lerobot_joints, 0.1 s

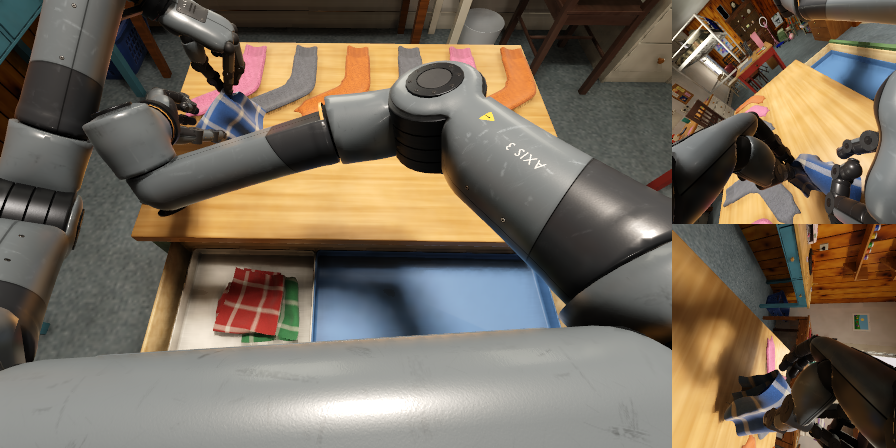R joints 82 1 -88 79 22 -83 41, 551 215 233, 55 -49 -68, 66 75 -1, 59, tips 17 7 124, 27 82 125, 6 83 124, -13 40 66. L joints 46 34 -14 88 81 -102 -52, 602 165 275, 1 0 -100, 4 100 0, 0, tips 16 -35 124, 24 -50 125, 6 -48 125, -14 -43 56. Torso joints 591. Base. Head -3 63. Camera 113 -4 661, 45 -3 -89, -6 -100 0
{"right_j1.pos": 81.7, "right_j2.pos": 0.6, "right_j3.pos": -87.9, "right_j4.pos": 79.3, "right_j5.pos": 22.4, "right_j6.pos": -83.3, "right_j7.pos": 41.4, "right_grip.pos": 61, "right_thumb_x.pos": 16.9, "right_thumb_y.pos": 7.4, "right_thumb_z.pos": 123.7, "right_index_x.pos": 26.8, "right_index_y.pos": 82.4, "right_index_z.pos": 124.5, "right_middle_x.pos": 5.6, "right_middle_y.pos": 82.8, "right_middle_z.pos": 124.4, "right_ring_x.pos": -13.1, "right_ring_y.pos": 40.4, "right_ring_z.pos": 66.3, "left_j1.pos": 45.9, "left_j2.pos": 34.4, "left_j3.pos": -13.5, "left_j4.pos": 87.9, "left_j5.pos": 81.2, "left_j6.pos": -101.8, "left_j7.pos": -51.9, "left_grip.pos": 0, "left_thumb_x.pos": 16.0, "left_thumb_y.pos": -35.5, "left_thumb_z.pos": 124.5, "left_index_x.pos": 23.7, "left_index_y.pos": -49.8, "left_index_z.pos": 124.7, "left_middle_x.pos": 5.6, "left_middle_y.pos": -47.7, "left_middle_z.pos": 125.0, "left_ring_x.pos": -13.5, "left_ring_y.pos": -42.5, "left_ring_z.pos": 56.4, "t1.pos": 591.4, "forward.pos": 0.0, "left.pos": 0.0, "turn_left.pos": 0.0, "pan.pos": -3.4, "tilt.pos": 62.9}

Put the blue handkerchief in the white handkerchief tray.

{"right_j1.pos": 81.3, "right_j2.pos": 1.1, "right_j3.pos": -88.2, "right_j4.pos": 79.3, "right_j5.pos": 22.1, "right_j6.pos": -82.7, "right_j7.pos": 41.5, "right_grip.pos": 50, "right_thumb_x.pos": 17.4, "right_thumb_y.pos": 18.1, "right_thumb_z.pos": 123.3, "right_index_x.pos": 26.3, "right_index_y.pos": 77.4, "right_index_z.pos": 124.5, "right_middle_x.pos": 5.6, "right_middle_y.pos": 77.9, "right_middle_z.pos": 123.9, "right_ring_x.pos": -13.2, "right_ring_y.pos": 40.4, "right_ring_z.pos": 64.9, "left_j1.pos": 45.9, "left_j2.pos": 34.4, "left_j3.pos": -13.6, "left_j4.pos": 87.9, "left_j5.pos": 81.2, "left_j6.pos": -101.8, "left_j7.pos": -51.9, "left_grip.pos": 0, "left_thumb_x.pos": 20.1, "left_thumb_y.pos": -63.2, "left_thumb_z.pos": 113.6, "left_index_x.pos": 22.7, "left_index_y.pos": -36.2, "left_index_z.pos": 118.9, "left_middle_x.pos": 5.6, "left_middle_y.pos": -35.8, "left_middle_z.pos": 118.1, "left_ring_x.pos": -13.4, "left_ring_y.pos": -42.3, "left_ring_z.pos": 56.7, "t1.pos": 591.4, "forward.pos": 0.0, "left.pos": 0.0, "turn_left.pos": 0.0, "pan.pos": -3.4, "tilt.pos": 62.9}
